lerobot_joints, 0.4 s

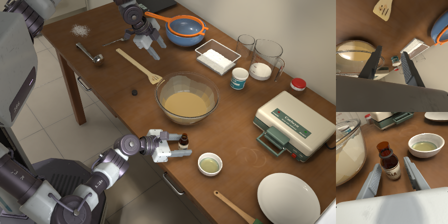R joints 55 24 -94 98 25 -49 -120, 640 29 31, 86 37 -34, 39 -92 0, 58. L joints 128 59 -125 127 -74 -17 129, 505 371 161, 47 18 -87, 33 87 36, 49. Torso joints 622. Camera 590 -590 912, -3 66 -76, 99 10 5
{"right_j1.pos": 54.7, "right_j2.pos": 24.5, "right_j3.pos": -94.0, "right_j4.pos": 98.1, "right_j5.pos": 24.5, "right_j6.pos": -49.3, "right_j7.pos": -120.0, "right_grip.pos": 55, "left_j1.pos": 127.6, "left_j2.pos": 58.9, "left_j3.pos": -125.3, "left_j4.pos": 126.6, "left_j5.pos": -74.4, "left_j6.pos": -16.6, "left_j7.pos": 128.6, "left_grip.pos": 47, "t1.pos": 621.6}

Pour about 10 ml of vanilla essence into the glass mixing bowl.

{"right_j1.pos": 55.5, "right_j2.pos": 29.2, "right_j3.pos": -91.8, "right_j4.pos": 109.9, "right_j5.pos": 19.1, "right_j6.pos": -58.0, "right_j7.pos": -118.2, "right_grip.pos": 58, "left_j1.pos": 127.6, "left_j2.pos": 58.9, "left_j3.pos": -125.3, "left_j4.pos": 126.6, "left_j5.pos": -74.4, "left_j6.pos": -16.6, "left_j7.pos": 128.6, "left_grip.pos": 47, "t1.pos": 621.7}
